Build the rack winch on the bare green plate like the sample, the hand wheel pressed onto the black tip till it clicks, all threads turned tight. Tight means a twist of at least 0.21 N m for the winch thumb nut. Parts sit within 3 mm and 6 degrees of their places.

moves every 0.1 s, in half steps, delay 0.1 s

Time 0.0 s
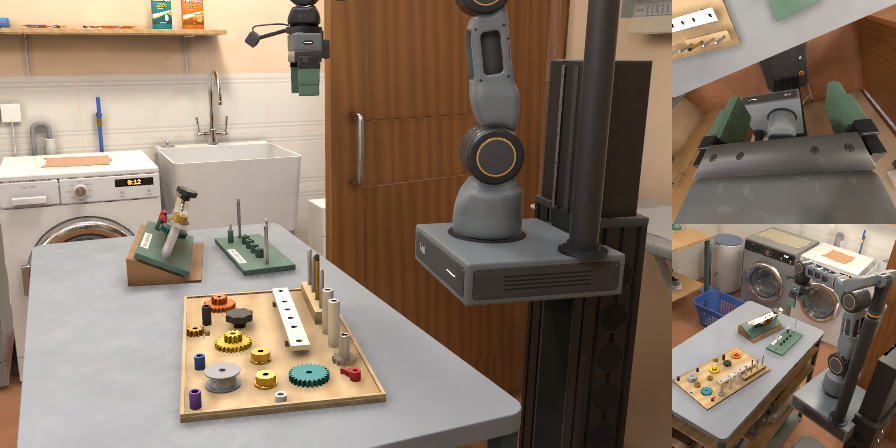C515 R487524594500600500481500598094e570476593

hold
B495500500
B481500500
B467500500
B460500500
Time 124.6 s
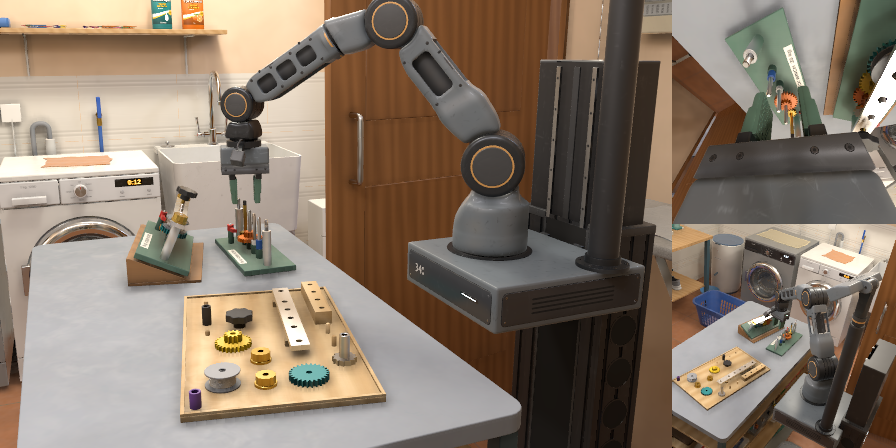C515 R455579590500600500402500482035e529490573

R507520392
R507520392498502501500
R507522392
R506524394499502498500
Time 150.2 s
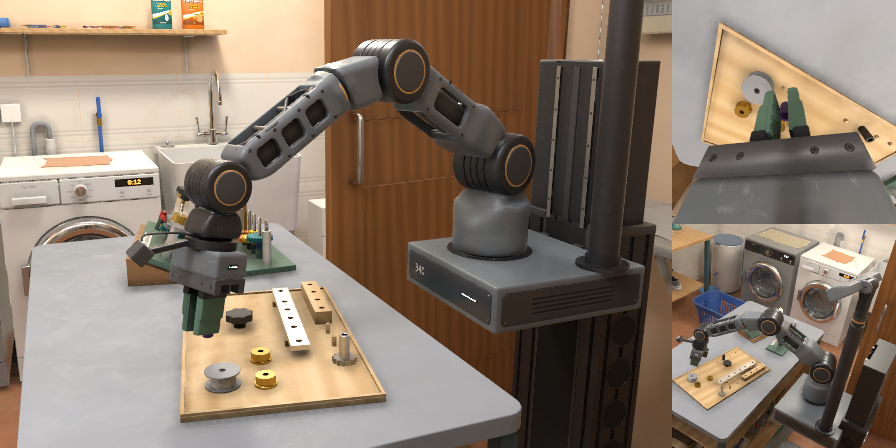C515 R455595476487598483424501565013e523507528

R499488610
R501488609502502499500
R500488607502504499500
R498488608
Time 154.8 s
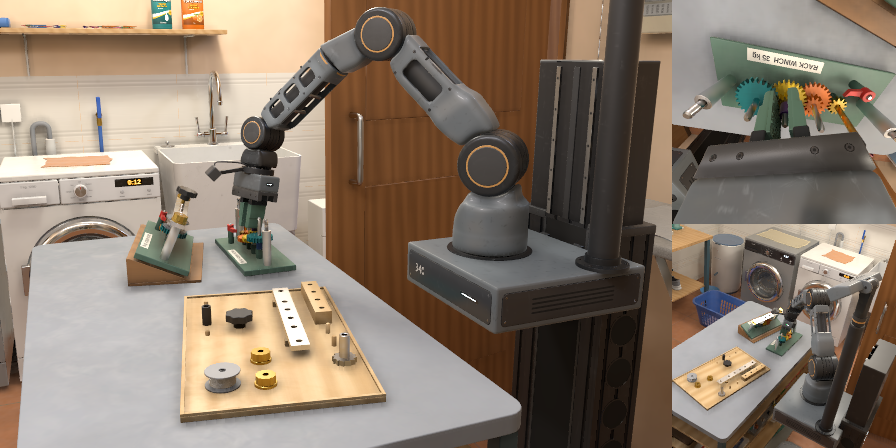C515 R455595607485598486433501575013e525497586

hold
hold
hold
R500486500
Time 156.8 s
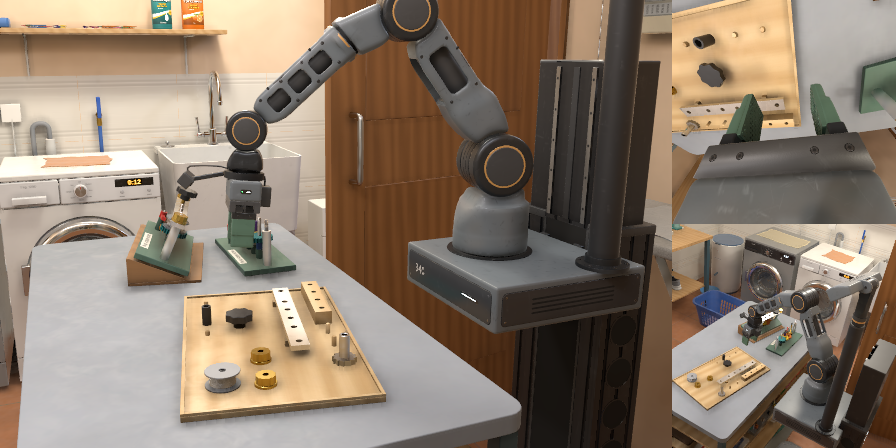C515 R459588536492599493486506599060e530489556

R505516399501524494500
R505516396501524494500
R505516396499524496500
R505514399499524496500
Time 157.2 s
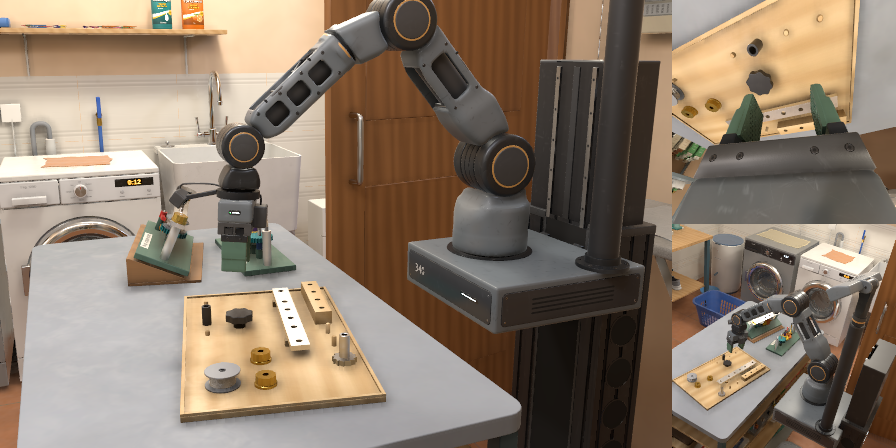C515 R460591513495600495504505600060e527494545

R505514399499526496500
R505516399500524497500
R506516398502524496500
R508516400502524496500
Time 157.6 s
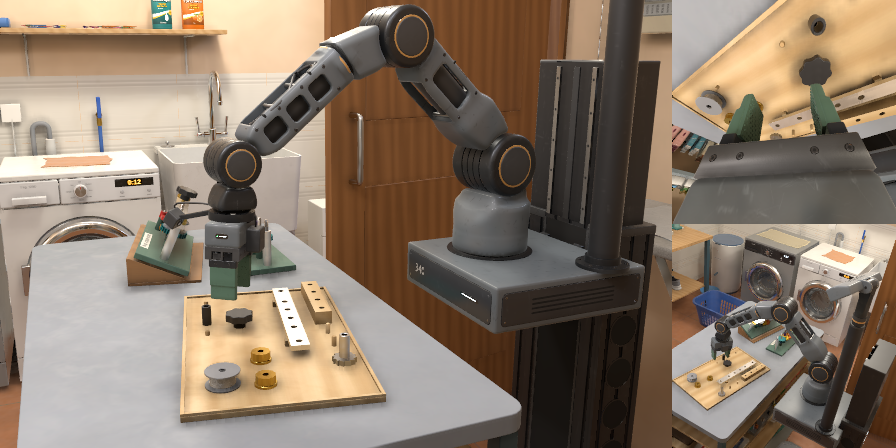C515 R462594491497600497523503597060e524501534

R506516398500524497500
R505514399500524497500
R505516399500526497500
R505520409500522497500
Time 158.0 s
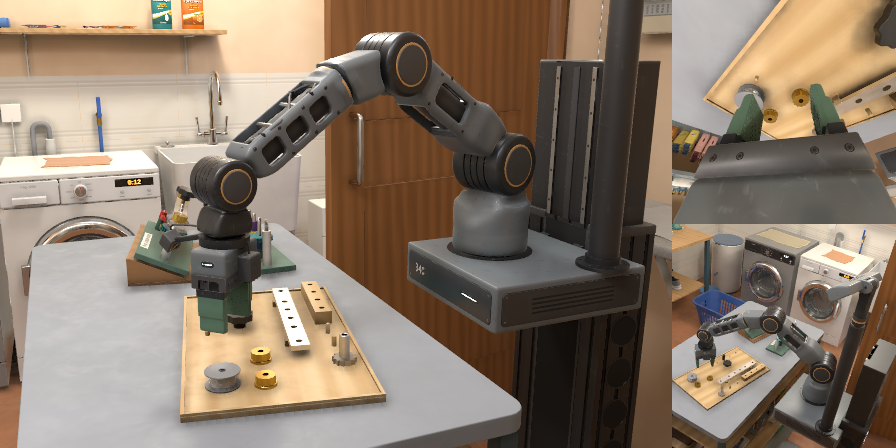C515 R463598468499600499541501591060e522513521

R505522426500518497500
R503522450500512497500
R501522474500506500500
R498514491
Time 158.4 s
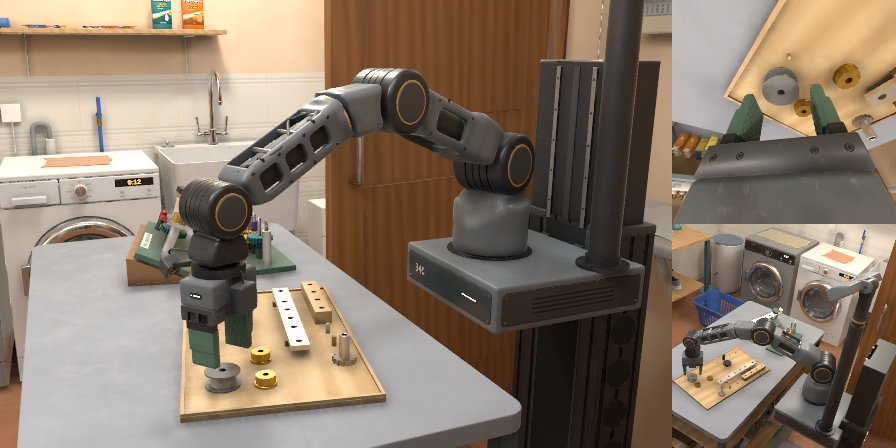C515 R464602459501600500548500588060e521524514

hold
hold
R500500500
hold
R500506500
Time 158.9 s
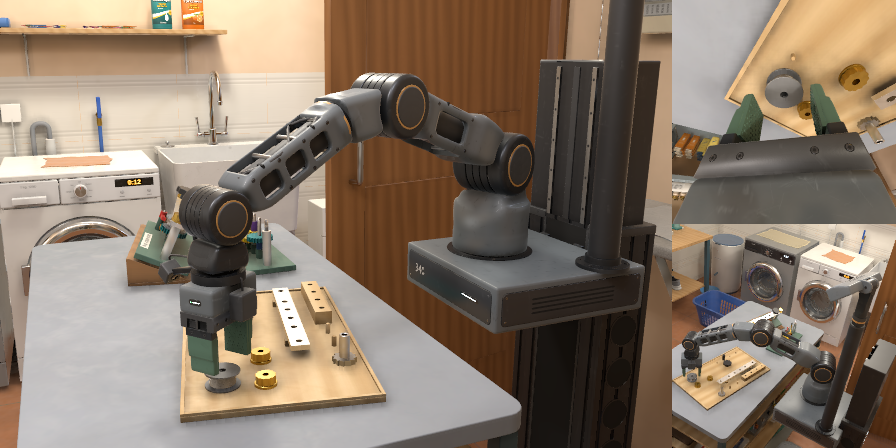C515 R464603459500600500548500588060e521525514

R498516501
R498524501
R501528502
R501526502
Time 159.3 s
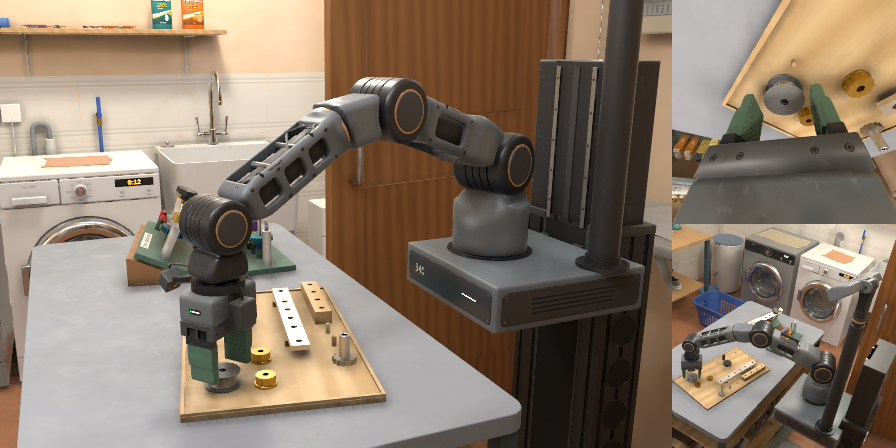C515 R464608459500600500548500588060e520527514

R500520500
R500514500
hold
hold
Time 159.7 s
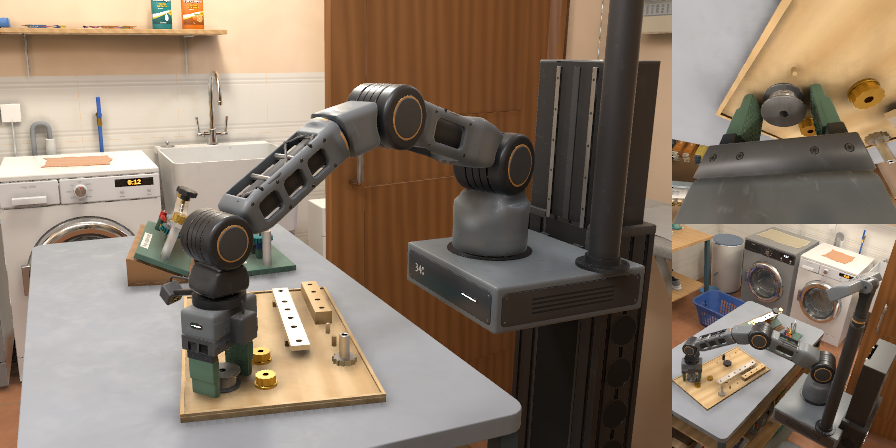C515 R464611459500600500548500588060e520529513

R500500500500500500460
R500500500500500500460
R500500500500500500460
hold
R500500500500500500460
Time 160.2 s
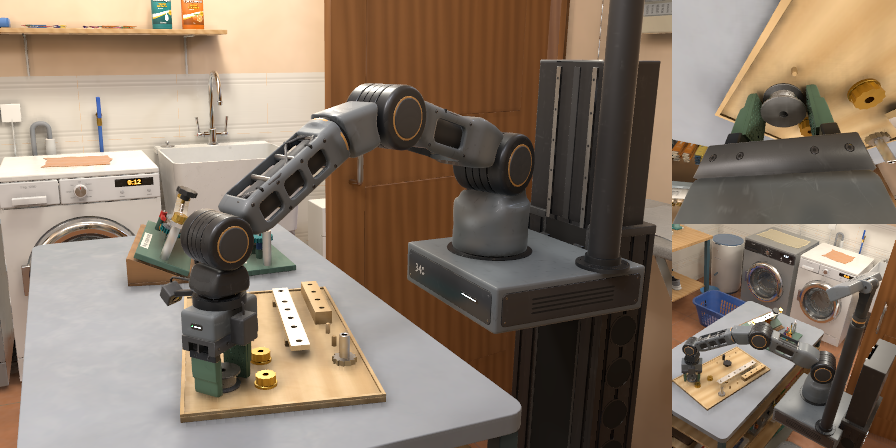C515 R464611459500600500548500588048e520529513

R500500500500500500490
R500496503500500500490
R500478513500500500490
R499458528500502500500
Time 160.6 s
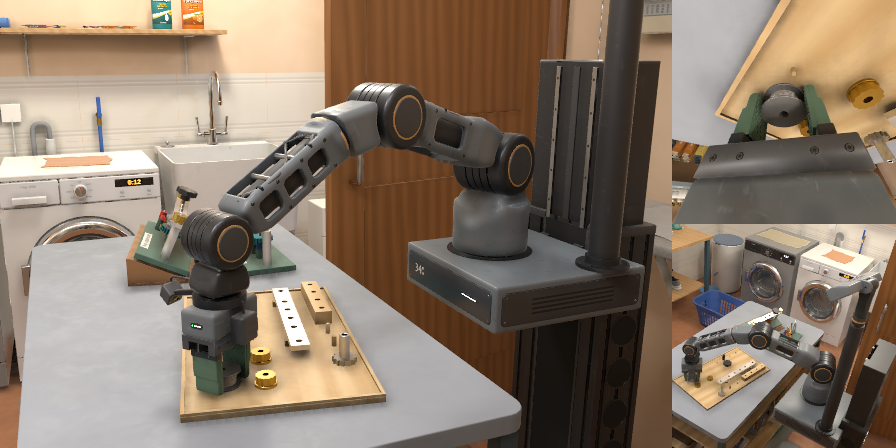C515 R464608461500600500548500588047e520527514

R497452560
R497458590500502500500
R498466604502504499500
R500474607502504499500
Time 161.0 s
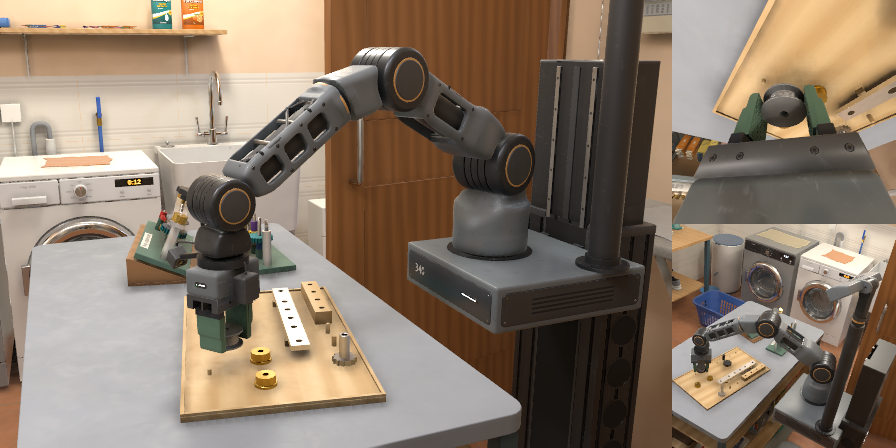C515 R463600477500600499550501587047e522511524

R498480608502504499500
R498480608500504500500
R497480607500504500500
R497480607
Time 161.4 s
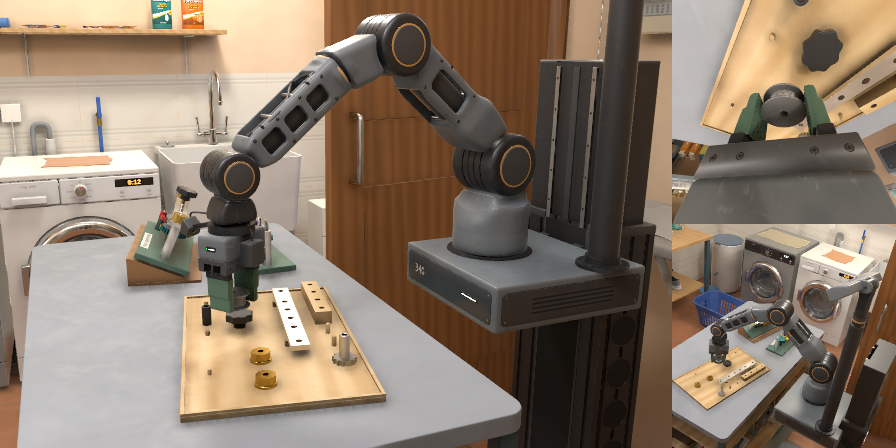C515 R463596501500600499552501585047e524500536

R497480607502504499500
R498480608
R497480607500504500500
R497480607
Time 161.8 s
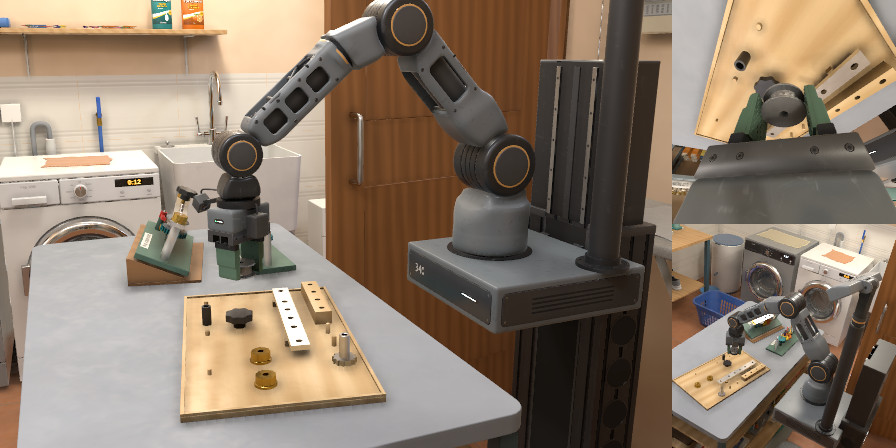C515 R462591525500600499555501584047e527493548

R498480608502504499500
R498480608
R497480607502504499500
R497482607
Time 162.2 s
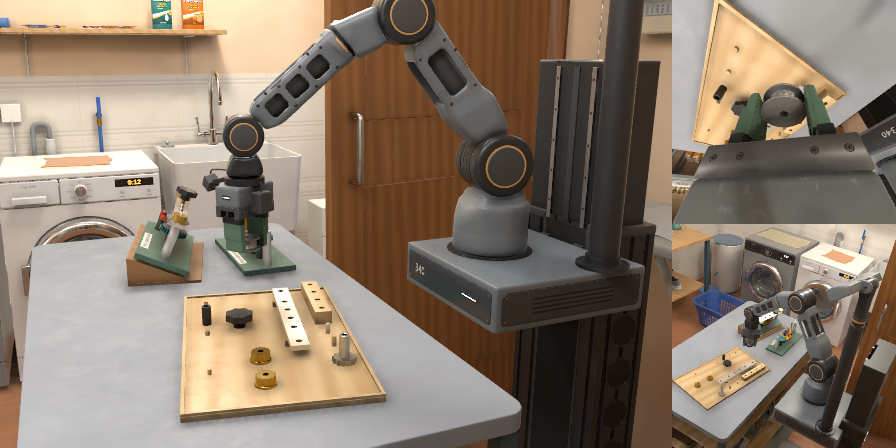C515 R462587552501600499557500582047e530489559

R497482607501504502500
R497480610501504502500
R498480608502504499500
R497482607
